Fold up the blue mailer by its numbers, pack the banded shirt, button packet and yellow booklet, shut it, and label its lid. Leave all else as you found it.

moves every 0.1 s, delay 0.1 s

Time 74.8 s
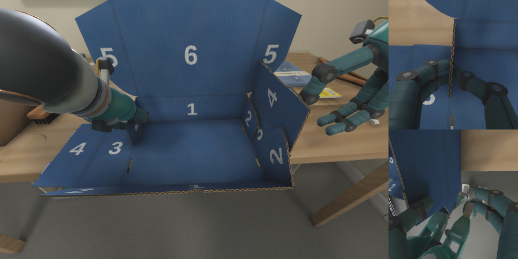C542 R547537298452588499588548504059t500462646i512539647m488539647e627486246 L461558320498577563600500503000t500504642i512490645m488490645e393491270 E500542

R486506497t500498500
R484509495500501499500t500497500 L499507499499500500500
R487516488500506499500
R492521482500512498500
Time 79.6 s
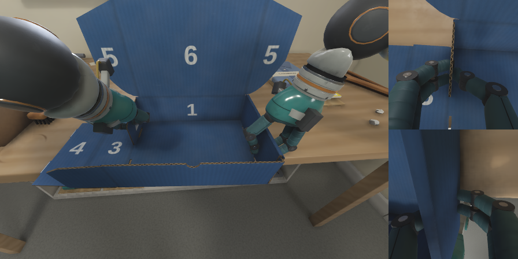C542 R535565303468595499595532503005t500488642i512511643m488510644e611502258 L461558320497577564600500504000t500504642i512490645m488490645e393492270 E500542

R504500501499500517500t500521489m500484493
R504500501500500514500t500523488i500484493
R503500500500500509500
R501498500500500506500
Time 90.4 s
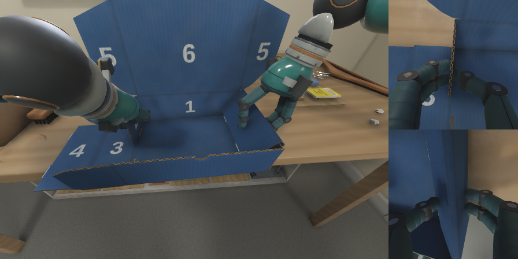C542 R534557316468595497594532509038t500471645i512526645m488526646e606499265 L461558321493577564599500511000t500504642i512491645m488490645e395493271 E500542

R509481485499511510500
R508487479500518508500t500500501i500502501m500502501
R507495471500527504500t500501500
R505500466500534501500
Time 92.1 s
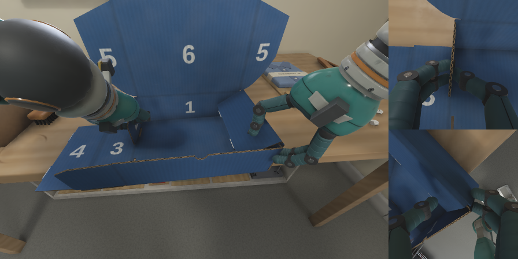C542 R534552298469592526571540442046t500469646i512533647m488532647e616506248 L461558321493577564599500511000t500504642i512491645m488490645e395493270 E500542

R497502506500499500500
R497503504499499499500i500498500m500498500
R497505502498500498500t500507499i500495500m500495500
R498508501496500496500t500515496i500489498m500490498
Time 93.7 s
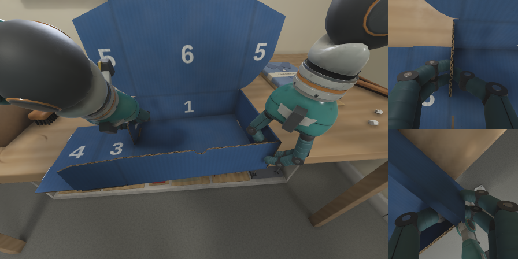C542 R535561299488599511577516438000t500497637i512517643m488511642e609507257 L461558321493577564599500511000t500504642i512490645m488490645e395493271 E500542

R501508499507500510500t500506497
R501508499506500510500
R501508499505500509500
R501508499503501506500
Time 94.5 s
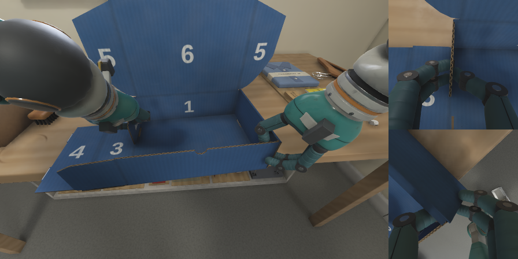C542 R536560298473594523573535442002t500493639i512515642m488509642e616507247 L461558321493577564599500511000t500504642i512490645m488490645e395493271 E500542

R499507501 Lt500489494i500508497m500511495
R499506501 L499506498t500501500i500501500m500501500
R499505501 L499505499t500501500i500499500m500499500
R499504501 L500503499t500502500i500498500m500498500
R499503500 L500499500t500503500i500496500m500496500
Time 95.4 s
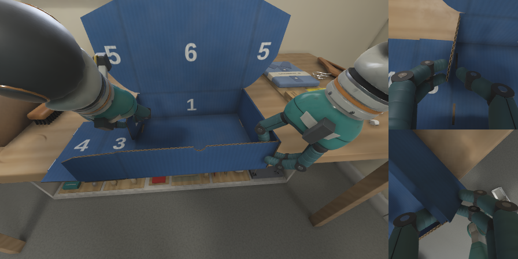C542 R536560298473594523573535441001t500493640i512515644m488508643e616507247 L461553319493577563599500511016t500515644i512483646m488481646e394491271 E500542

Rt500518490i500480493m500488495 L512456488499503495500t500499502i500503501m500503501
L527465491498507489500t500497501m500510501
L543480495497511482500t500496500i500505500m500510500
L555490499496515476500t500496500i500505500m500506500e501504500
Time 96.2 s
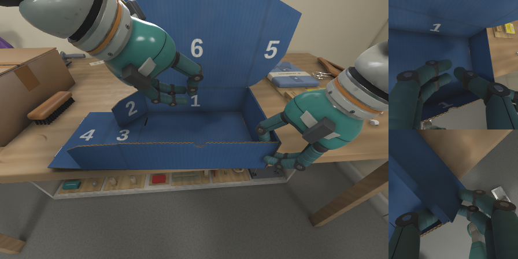C542 R536560298473594523573535441000t500494641i512515645m488507643e616507247 L501535315556568548582446481000t500507643i512492645m488492645e396491272 E500542

L556503504497513478500t500494497i500506498m500506498e523518506
L548506506498509485500t500504502i500498501m500497501
L541510508499506491500i500496502
Rt500519489i500479491 L536513509
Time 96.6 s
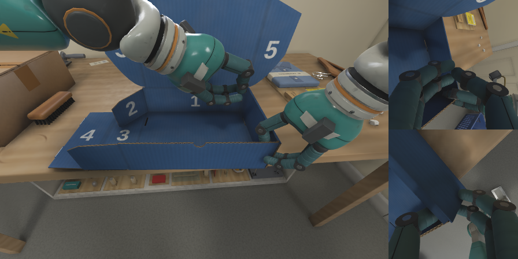C542 R536560298473594523573535441000t500494641i512515645m488507643e616507247 L523537317577553536563428472000t500509644i512492645m488492645e408498276 E500542

L531514509t500502501m500498501
L523511508
L515508505
L508504503
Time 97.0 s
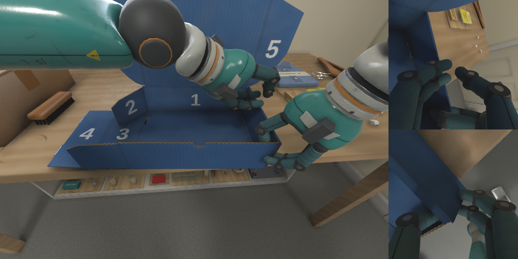C542 R536560298473594523573535441000t500494641i512515645m488507643e616507247 L534541320577553535563427472004t500511645i512490646m488490646e418501278 E500542

hold
L500501500
hold
hold
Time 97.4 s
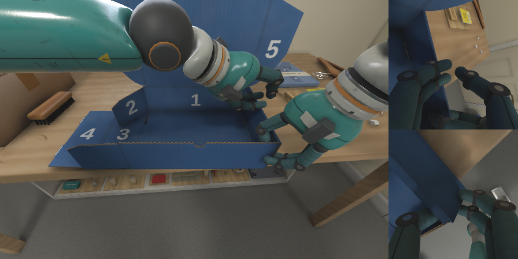C542 R536560298473594523573535441000t500494641i512515645m488507643e616507247 L534542321577553535563427472004t500511645i512490646m488490646e419502278 E500542

hold
L506504500500508500500
L509507501500514500500e511459522
L505508505500509500500
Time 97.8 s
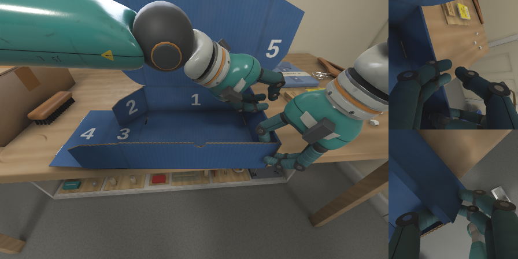C542 R536560298473594523573535441000t500494641i512515645m488507643e616507247 L537543321581553527559427465004t500511645i512490646m488490646e421493282 E500542

L501511503
L500512500
L500511499
Lm500494503
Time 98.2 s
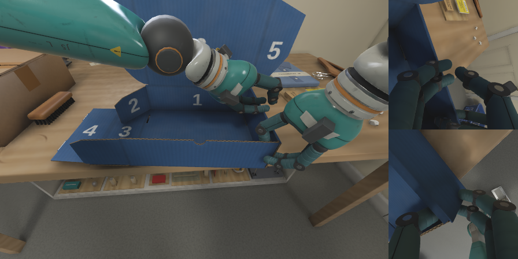C542 R536560298473594523573535441000t500494641i512515645m488507643e616507247 L537546322581552526558427464001t500511645i512490646m488497643e423492284 E500542

Lm500491504
L501505498m500489505
Lm500487505
Rt500518489i500480492m500488494 Lm500485505
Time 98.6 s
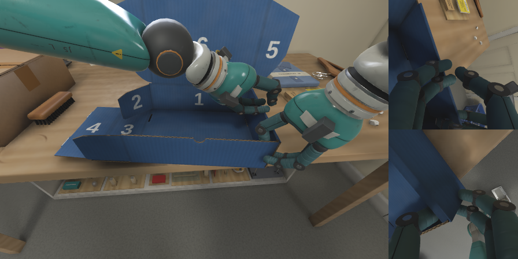C542 R536560298473594522573535441000t500494641i512515645m488507643e616507247 L537546322581552526558427464000t500511645i512490646m488497644e423492284 E500542

L500505498m500484506
L499506498m500483506
L498508498m500482506
L497510499m500481506
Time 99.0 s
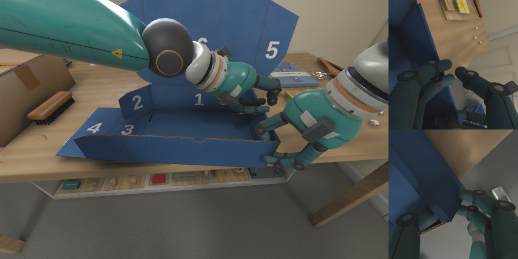C542 R536560298473594523573535441000t500493641i512514645m488507643e616507247 L537546322582552526558427464001t500511645i512490646m488496644e423492284 E500542

L497511499m500480507
L497512499m500478507
Lm500475508
Lm500473508
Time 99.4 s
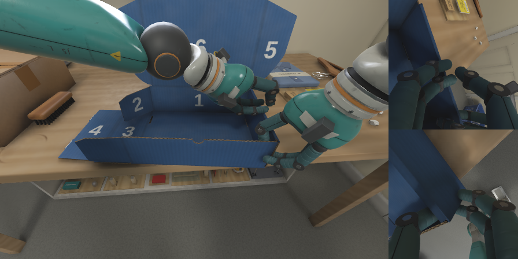C542 R536560298473594523573535441000t500493641i512514644m488506643e616507248 L536547322582551526557427463000t500511645i512490646m488498643e423492284 E500542

Lm500471508
Lm500469509
Lm500468509
Lm500466509
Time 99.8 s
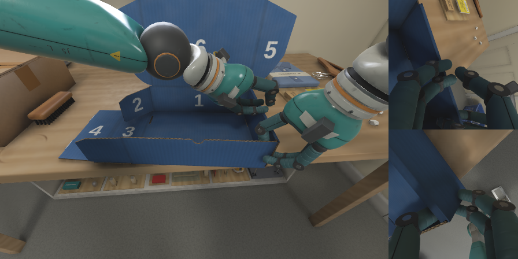C542 R536560298473594523573535441000t500493641i512514644m488506643e616507248 L536547322582551526557427463000t500511645i512490646m488498644e423492284 E500542

Lm500464508
Rt500519489i500481492 Lm500463508
Rt500511494i500488495m500495497 Lm500462508
Rt500495501i500499500m500507502 Lm500461508
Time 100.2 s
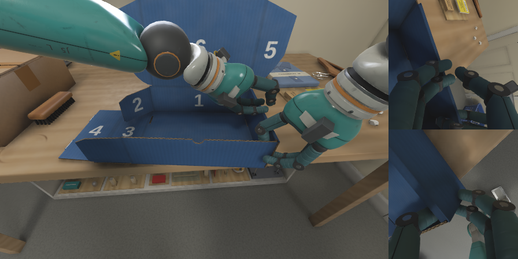C542 R536560298473594523573535441000t500493642i512514644m488506643e616507248 L536546322582551526557427463001t500511645i512490646m488496644e423491284 E500542

Rt500484504i500508502m500516504 Lm500460508
Rt500483504i500510503m500518505 Lm500459507
Rt500486503i500511503m500514503 Lm500458507
R500500501t500495501i500505501m500505501 Lm500458507
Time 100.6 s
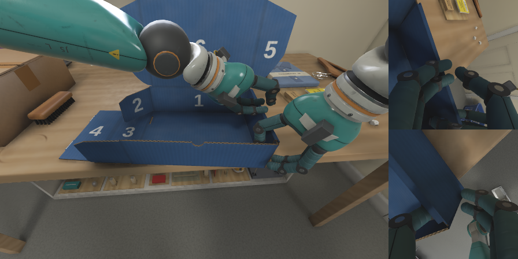C542 R536561298473593523573536441029t500476646i512522647m488523647e616508247 L536546322582551525557427463002t500511645i512490646m488494645e422491284 E500542

Rt500499500i500501500m500501500 Lm500458507
Lm500457506
R500500501
R500499501 Lm500457506
Lm500457506
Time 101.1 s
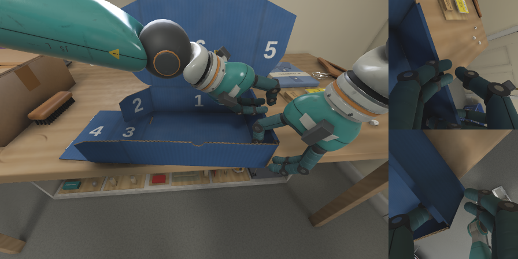C542 R536561298472593523573536441032t500475646i512524647m488524647e616508247 L536546322582551525557426463003t500511645i512490646m488493645e423491284 E500542

R500500502 Lm500457506
hold
hold
Lm500456506
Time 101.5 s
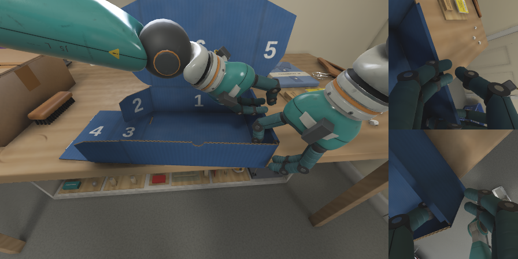C542 R536560298472593523573536441031t500475646i512524647m488524647e616507247 L536546322582551525557426463003t500511645i512490646m488492646e423491284 E500542

hold
hold
hold
Lm500455505
R501500501
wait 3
L498510501499500502500m500455505
L498505501499501502500
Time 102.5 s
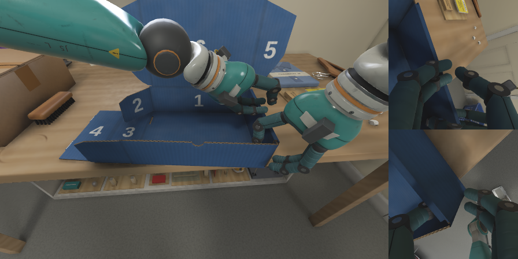C542 R536560298472593523573536441031t500475646i512524647m488524647e616507247 L536546322582551525557426463003t500511645i512490646m488491646e423490284 E500542

R501501503499498499500 L498497501500502502500m500457505
R500501505499494497500t500503500i500496500m500496500 L492489501500502502500m500461504
R500503510497483493500t500505499i500495499m500495499 L473484498500501502500m500469502
R501506516495472488500t500501500i500497500m500497500 L454482494500500502500t500505500i500494500m500475498e459473493
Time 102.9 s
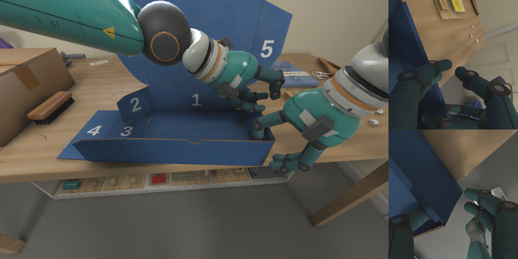C542 R536560299474595519578533447029t500476646i512522647m488522647e614505251 L534540321582552522557427462016t500511645i512490646m488466652e418482285 E500542

R501508521494463483500t500506498i500496498m500496498 L443481491500499503500t500514500i500486500m500495496e450472487
R501508521493460482500t500504500i500496500m500496500 L439484488499497505500t500517500i500483500m500513496e449474481
R501506513495474488500t500504500i500496500m500495500 L438492485498494509500m500520497e451479476
R501502505498491496500t500497501i500497501 L438496485498493512500m500516498
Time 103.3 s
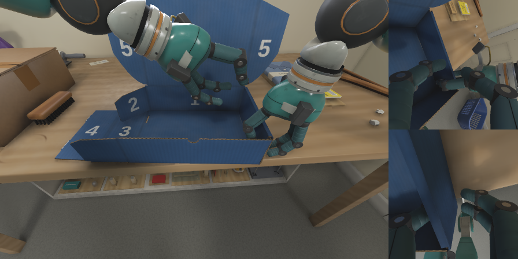C542 R537563307491600501599509492019t500481645i512517646m488517646e604499266 L509533317578558525563431465040t500525645i512477646m488459648e396472277 E500542

Ri500496500m500495500 L438498484498492514500
R501501499500500500500t500497500i500495500m500495500 L437499484498491514500
Ri500495500m500495500 L437499485498491514500e467474468
Ri500495500m500495500 L437500486498491514500e472472468
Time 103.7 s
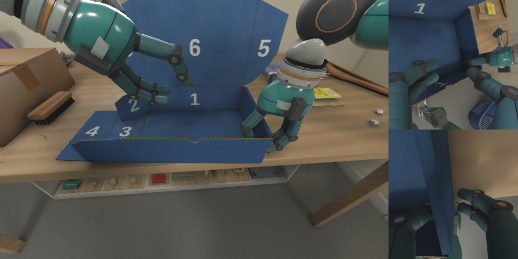C542 R537564307493600500600507496017t500478645i512513647m488512647e603499267 L481532311561572533579444476040t500529645i512472646m488471647e380462264 E500542

Ri500495500m500495500 L437499486498491514500
Ri500495500m500495500 L438500486497492514500
Ri500495500m500495500 L439499486497492514500
Rt500504499i500498499m500497499 L441499487498492514500
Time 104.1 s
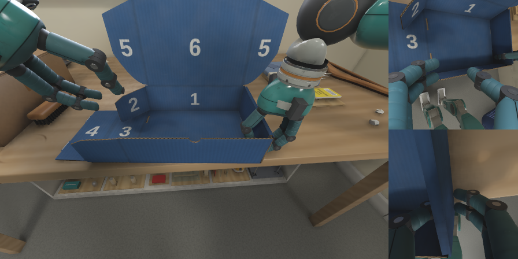C542 R537563307493600500600507496012t500478645i512507647m488507647e603499267 L454531304540584537591461489040t500529645i512472646m488471647e369452248 E500542

Rt500514495i500492495m500491495 L453500490499493511500
Rt500523490i500485491m500484491 L469501493499495507500
R500501499500499500500t500527486i500481489m500480488 L485501496499498504500
R501501498500498500500i500482490
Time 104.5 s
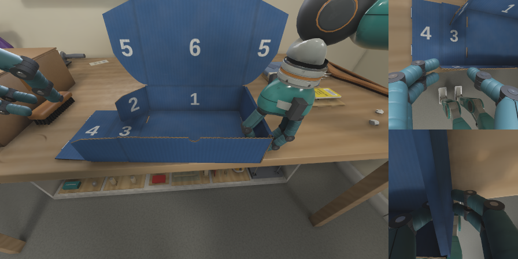C542 R537564307493600500600507496004t500483644i512503644m488504645e604499267 L435531300525589539596474498040t500529645i512472646m488471647e365448238 E500542

R502501496500496500500m500479488
R502501494500494500500
R502500494500493500500i500481490m500480489 L500500501
R502500494499493500500
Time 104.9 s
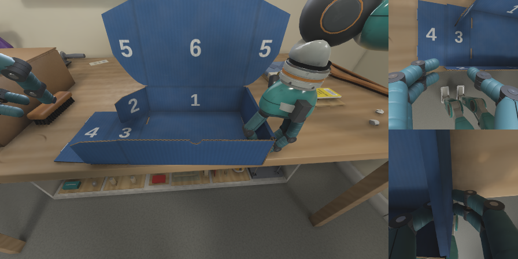C542 R538564305493600500600507503003t500483644i512504645m488503645e605499266 L435531300524589538597475498040t500529645i512472646m488471647e365448238 E500542

R501500495499494500500
R501501497500496500500
hold
hold
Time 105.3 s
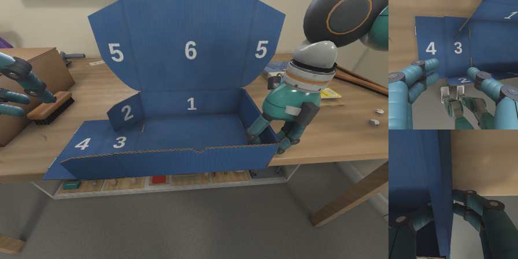C542 R538564304493600500599507510003t500483644i512504645m488503645e606498265 L435531300524589538597475497040t500529645i512472646m488471647e365448238 E500542

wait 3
R500500499
hold
R500500499
hold
hold
R501500499
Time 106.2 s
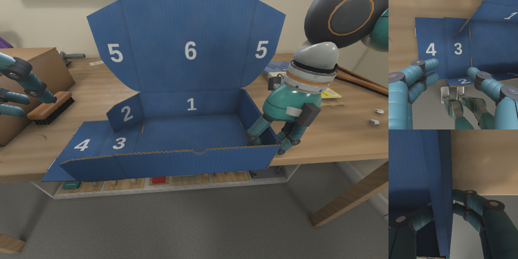C542 R538564304493600500599507510003t500483644i512504645m488503645e606498265 L435531300524589538597475497040t500529645i512472646m488471647e365448239 E500542

R502500497500499500500
R503500495500498500500
R504500494500497500500
R503500495
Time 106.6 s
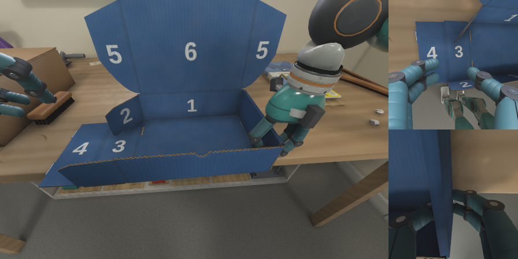C542 R540564302494600500599506512003t500483644i512504645m488503645e607498264 L435531300524589538597475497040t500529645i512472646m488471647e365448239 E500542

R502500497t500520491i500485492m500485492
Rt500507498i500495498m500495498
Rt500499500i500501500m500501500
Rt500498500i500502500m500502500
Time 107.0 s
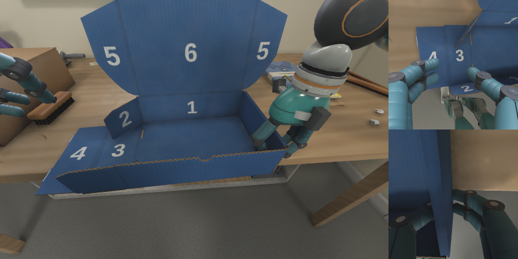C542 R540564301494600500599506513006t500482644i512505645m488505646e608498264 L435531300524589538597475497040t500529645i512472646m488471647e365448239 E500542

Rt500497500i500503500m500503500
Rt500497500i500504500m500504500
Rt500492500i500514500m500514500
Rt500494501i500513501
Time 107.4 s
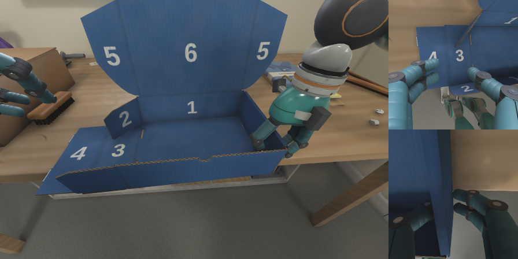C542 R540564301493600500599507513016t500477644i512511645m488510646e608498264 L435531300524589538597475497040t500529645i512472646m488471647e365448239 E500542

Rt500498501m500510501
Rt500502501i500505501m500505501
R500498500i500504501m500505501 Lt500497500i500503500m500503500
R500489500t500501500 L502502505501499500500t500494499m500504499
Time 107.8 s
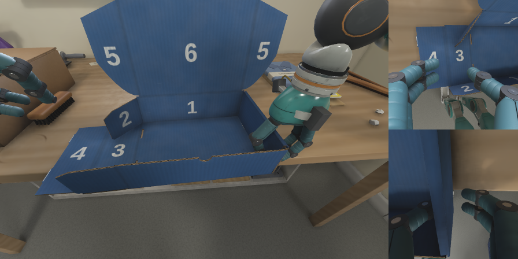C542 R540563301493600500599507513028t500475645i512521646m488521647e608498264 L435531300524589538597475497039t500529645i512472646m488472647e365448239 E500542

R500476500 L504505511502499501500t500498500m500503500e505503513
R497460502m500501500 L507509519503499503500t500494498i500504499m500505499e508507522
R491451505t500496500i500505500m500504500 L509512526504498504500t500501500i500500501m500501500e511512528
R475462514500501498500t500495500i500506500m500505500 L510513529505497504500t500502501
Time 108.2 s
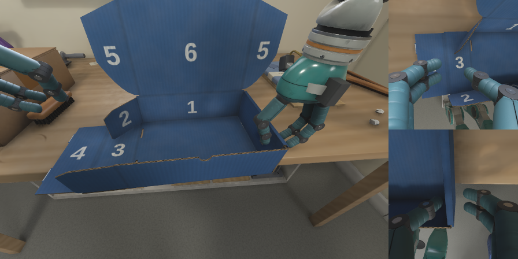C542 R538547302493600500599507513032t500475645i512523647m488524647e608491267 L438534308520588543598478498030t500523644i512476646m488476646e369451247 E500542

R459481522499502496500 L510513529506498504500i500499501m500498501
R453501525499502496500 L509514529506498504500
R456516523501502496500 L509513530506498503500
R468535514 L511513529505498503500
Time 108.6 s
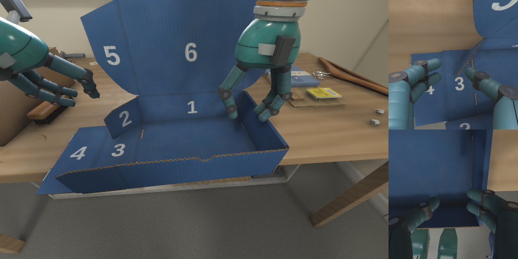C542 R520546312499600499600501510040t500471645i512528647m488528647e588491280 L442540321514585550599484500035t500527646i512475647m488475647e375459258 E500542

R481548505501501499500 L511512528505498504500
R491549501 L511512528506497504500e520514522
R496539500 L510512527506498504500
R499526500 L507510522504499503500
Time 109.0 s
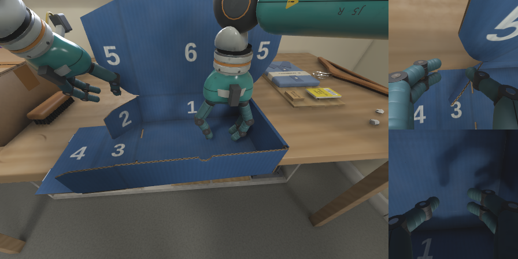C542 R514565313500600500600500509040t500471645i512528647m488528647e580499279 L446545334507582557599490502035t500527646i512475647m488474647e383465268 E500542

R500516499 L505507514502499502500
R500507500 L503502507502499501500
hold
Lt500501500
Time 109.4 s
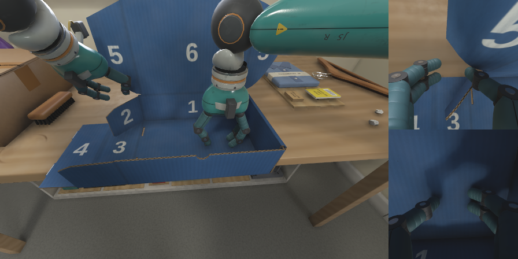C542 R514568314500600501600500509040t500471645i512529646m488528646e579500279 L447548338505580559600492503034t500526645i512475647m488474647e386468271 E500542

Rt500499501
L500500501
hold
Rt500498501 L500500502t500502500
Ri500499500
L500499502
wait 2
R501508499t500497501 L502503498
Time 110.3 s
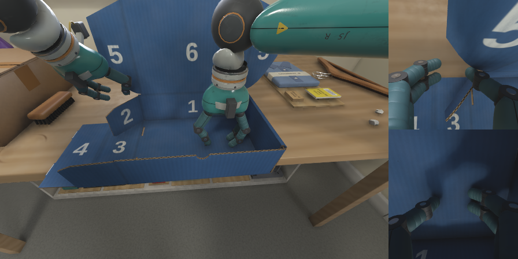C542 R514568314500600500600500509040t500472645i512529646m488528646e579500279 L447548338505580559600492503034t500526645i512475647m488474647e386468271 E500542

L504508493
R501509498 L507516485
R501510498i500499501 L509520480500501500500t500500501
Rm500499501 L515517476
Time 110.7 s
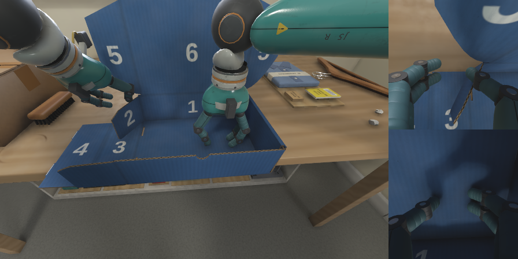C542 R514568314500600501600500509040t500471645i512529646m488528646e579500279 L450553332505580559600492502035t500526645i512475647m488474647e386473270 E500542

L520509476
Rt500496502 L525503479
L529500484500500499500t500499500m500501500e516508511
L533498491499498495500
